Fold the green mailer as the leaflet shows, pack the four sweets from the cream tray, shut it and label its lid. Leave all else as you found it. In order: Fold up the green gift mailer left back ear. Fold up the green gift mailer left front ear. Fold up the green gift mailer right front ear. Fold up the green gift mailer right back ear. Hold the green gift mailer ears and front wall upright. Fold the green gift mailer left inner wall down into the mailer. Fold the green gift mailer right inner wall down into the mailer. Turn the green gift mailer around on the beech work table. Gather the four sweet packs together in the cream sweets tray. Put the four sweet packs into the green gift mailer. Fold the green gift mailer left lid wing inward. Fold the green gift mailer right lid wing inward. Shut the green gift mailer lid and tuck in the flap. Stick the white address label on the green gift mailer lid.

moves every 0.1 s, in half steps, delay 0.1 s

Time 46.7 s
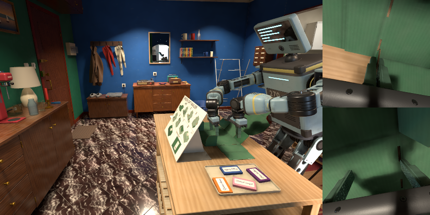C516 R595634543516599502490499600096e625562604 L616622498513599501489500599003e649553435

L473550501501500488500
L483550501503498490500
L493548502502498494500
L499546502501498496500
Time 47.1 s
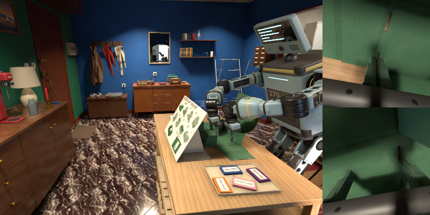C516 R595634543516599502490499600096e625562604 L611628497521598502489500599002e648556439

L505542504501498496500
R504528501499496498493 L507542504501500496500
R504494499 L509536505501500498500
R501454496498498499493
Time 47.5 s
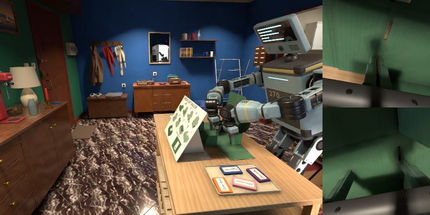C516 R595634543516599502490500599092e625562604 L610632497524597503488500599003e647559441

R484416491497498510493
R471410494496498520493
R458430501496498520493
R443450511498500516493
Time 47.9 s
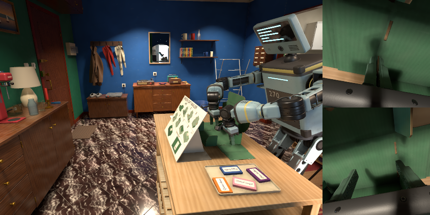C516 R592619541509600501488500599078e624554608 L610632497524597503488500599002e647559441

R430476526500500506493
R422496540501500498493
R419508546499500496493
R422508542499500496493
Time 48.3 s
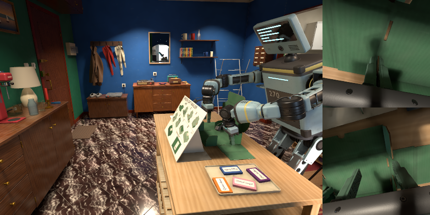C516 R578612547503600500488500599064e623550607 L610632497524597503488500599002e647559441

R453506526501500496493
R485504508502500499493
R498504499501500502493
R498502499499500502493
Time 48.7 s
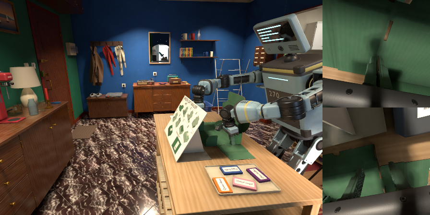C516 R568613553506600501488500599047e623550602 L610632497524597503488500599002e647559441

R498502501500500500493
R498502499500500500493
R498506499
R498524499
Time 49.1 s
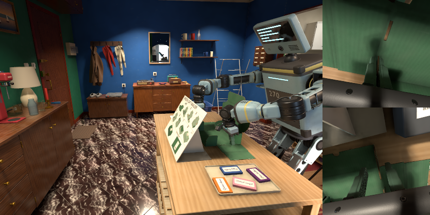C516 R568613553505600500488500599036e623550602 L610632497524597503488500599002e647559441

R498542501501502498500
R498550499
R498546499500502500500
R498530499500500500497
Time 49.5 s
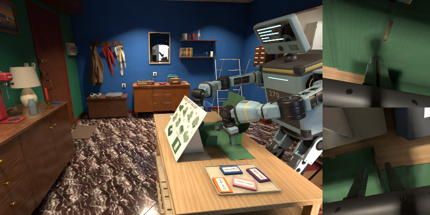C516 R567621553506600500489500599036e624555599 L610632497524597503488500599002e647559441

hold
hold
R499502502500500500497
hold
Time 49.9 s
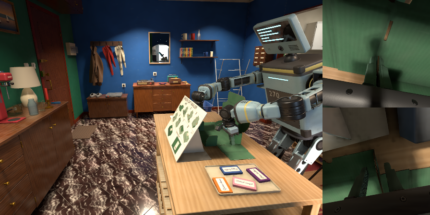C516 R567623553506600500489500599030e624555599 L610632497524597503488500599002e647559441

R498502499500500500497
hold
R498502499500500500497
hold
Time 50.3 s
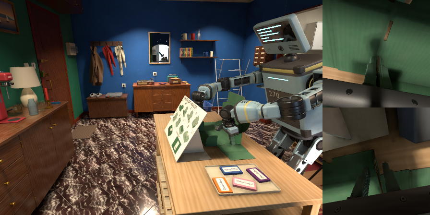C516 R567623553505600500489500599024e624555599 L610632497524597503488500599002e647559441

R500502500500500500497
R500502500
R498502501500500500497
hold
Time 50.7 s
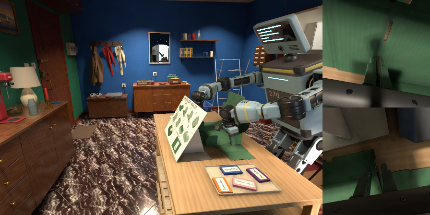C516 R567623553505600500489500599021e624555600 L610632497524597503488500599002e647559441

R498502499501500498497
hold
R500502500500500500497
hold
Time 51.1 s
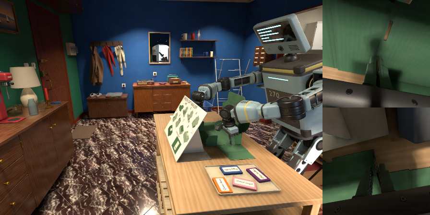C516 R567623553506600501489500599015e624555599 L610632497524597503488500599002e647559441

R498502499500500500497
hold
R498502499500500500497
hold
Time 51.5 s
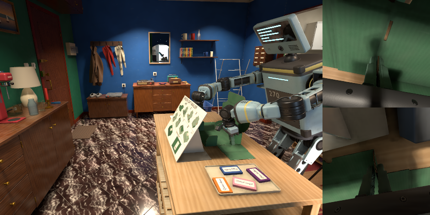C516 R567623553505600501489500599008e624555599 L610632497524597503488500599002e647559441

R502500501
R518492503500500500497
R538484505499500502500
R553486503499500504500
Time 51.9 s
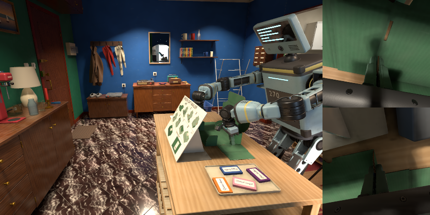C516 R569622554504600501490499600002e624554606 L610632497524597503489499599003e647559441

R563496499498498506506
R566508494496494505500
R560516492494494507506
R544518492
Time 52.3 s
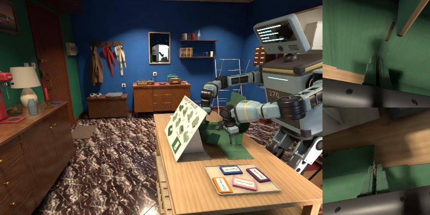C516 R580620556493600502491498600005e625553619 L611632498524597502490501600003e647558441

R526522491495496495506
hold
hold
hold
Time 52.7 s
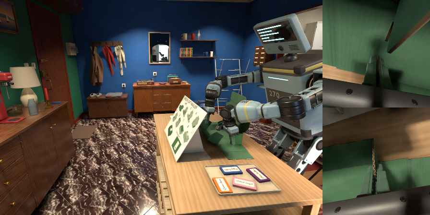C516 R583620556491600501491499600005e626553620 L611632498524597502490501600003e647559441

hold
R521528493496496499504
R533538495497496503500
R539548494
R535554493495496496500
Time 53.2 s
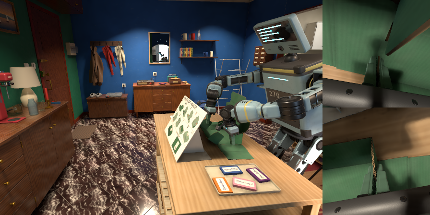C516 R586622556487599501491498600005e627555623 L611632498524597502490501600003e647559441

R525556492497496495504e505522505
R519556493e503520497
R510554493
R507552491 L502528501501496496500
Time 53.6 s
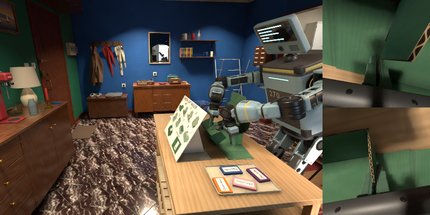C516 R591628557487599501491498600004e627557624 L611632498524597502490501599003e647559441

R504542493497496495500 L498526499502498484504
R500532492 L495524496505498468500
L495524496506498458500
L497524497503496461500
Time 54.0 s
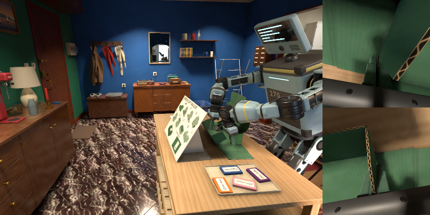C516 R592631556488599500491498600004e627558624 L611632498532595503491500600004e646560445

L499526498502494478500
R498526491497496495522
R498524491
R495506495499498498517
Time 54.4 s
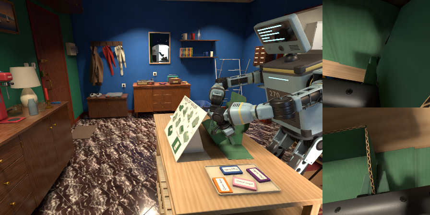C516 R592633556489599500490499599018e627560623 L611632497547588504491500600003e644562452

R496454501
R501416502
R504406507
R502420521501500496493
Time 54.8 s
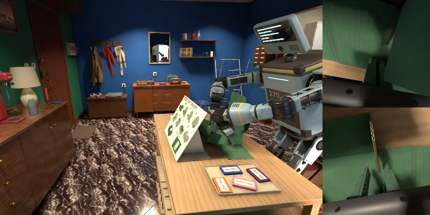C516 R592620556489599499489500599028e627552627 L611632497548587504491500600003e644562452

R504450553502500492500
R507478585501500488493
R507496602501500488500e535486576
R502504602501500488494 L499528498500498500500
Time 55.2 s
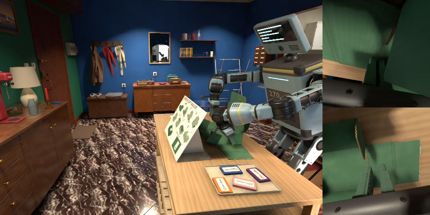C516 R594610567494600500489500599014e630548636 L611632497548587504491500600003e644562452

R500518598
R494536594502500494497
R489546592
R489550584
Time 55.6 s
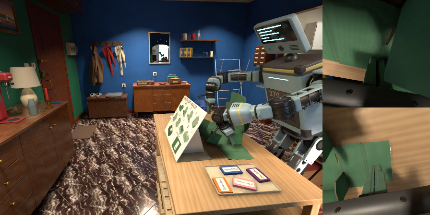C516 R595613589499600500489500599000e639548651 L611632497548587504491500600003e644562452

R492534552
hold
R494502498
hold
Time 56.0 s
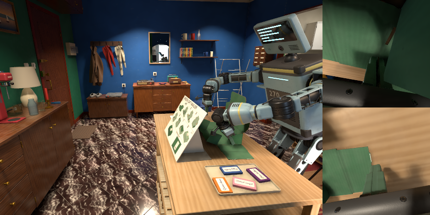C516 R594620601500600500489500599000e644550657 L611632497549587504491500600003e644562452

hold
hold
R494504498
R492506498
hold
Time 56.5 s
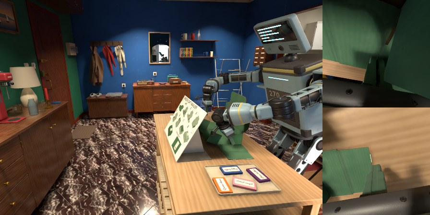C516 R593620601500600500489500599000e644550656 L611632497549587504491500600003e644562452

hold
R496466484 L501528498500500508500
R496430470499500498507 L500528500499504518500
R492428456499500496500e475468476 L500530500499504525500
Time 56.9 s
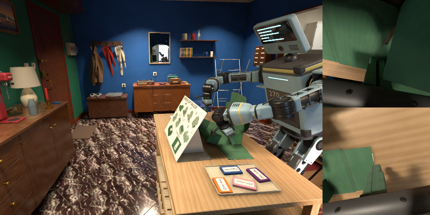C516 R593612598500600500490500599003e642547655 L611632497545589503493501600003e644561450

R489448445502502494509 L502530501501504527500
R479470434501504490500 L504530501499504525500
R472486423500504485509 L504530501500504521500
R468500416500504484500 L506528502500502515500
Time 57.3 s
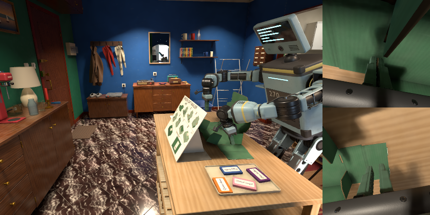C516 R589604584508600500492501600021e633544643 L610632497529596501496500600003e646559444

R466504414502504484510 L506528502
R466504414502504484500 L506528502499502502504e502504501
R468506414500504484505
R474522424499504487500
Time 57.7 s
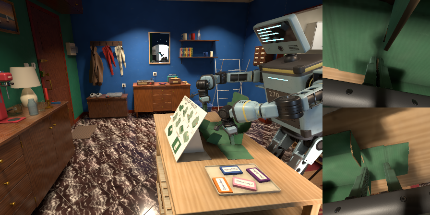C516 R582605565520598501495500600036e624546619 L610632497527596501497500600002e646558443

R480536438500504492500
R488526468501502496500
R494510490
hold
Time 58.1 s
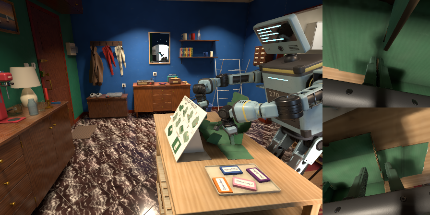C516 R580609556525597501497500600036e623549607 L610632497527596501497500600002e646558443

hold
hold
hold
R499502502
hold
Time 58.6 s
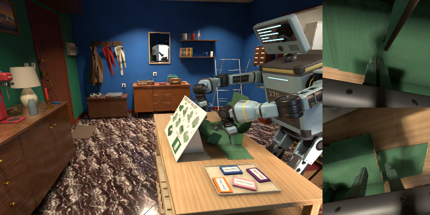C516 R580609556524597501496500600036e623549607 L610632497527596501497500600002e646558443

hold
hold
R496524499
R496546499
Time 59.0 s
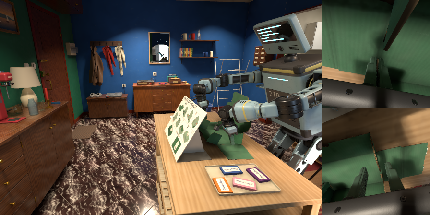C516 R580610556524597501497500600036e623549607 L610632497527596501497500600002e646558443

R496554499
R496550499
R496532499
hold
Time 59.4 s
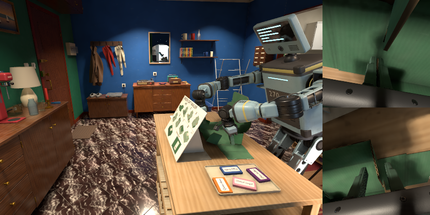C516 R579621556525597501497500600036e623554605 L610632497527596501497500600002e646558443

hold
R498500499500502500493
hold
hold
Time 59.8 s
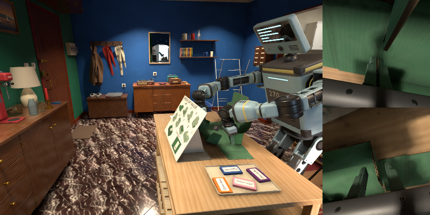C516 R579621556524597501497500600036e623554605 L610632497527596501497500600002e646558443

hold
hold
hold
R500502500500500500493
hold
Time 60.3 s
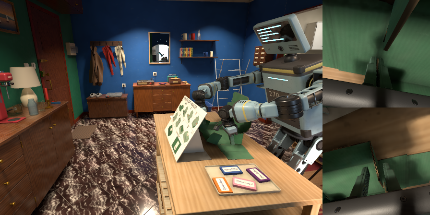C516 R579621556524597501497500600029e623554605 L610632497527596501497500600002e646558443

R498502499500500500493
hold
R498502499501500498494
hold
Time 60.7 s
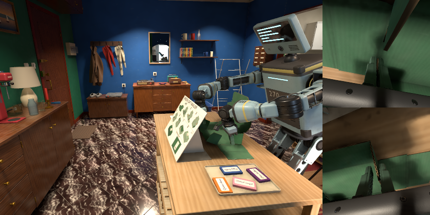C516 R579621556524597501497500600009e623554605 L610632497527596501497500600002e646558443

R498502499500498500497
hold
R498502499499500502497
R504504499500500515500
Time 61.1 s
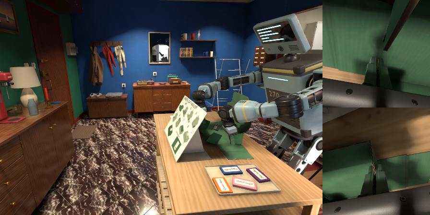C516 R579621556524597501497500600003e623554605 L610632497527596501497500600002e646558443

R511504499498500529500
R515506500498500535504
R518508501498500535500
R525514501497500526500
